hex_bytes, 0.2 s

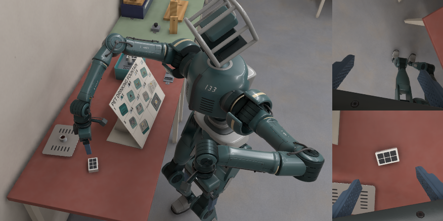R -309 1095 920, 2 100 0, 20 0 -98, 94. L 132 927 574, 0 100 0, -58 0 82, 110. Base. Camera 1268, 2 70 72, 100 -3 0

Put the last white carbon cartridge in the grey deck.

7D57EB9F17F37FF80B25E800800800800800800000800800800
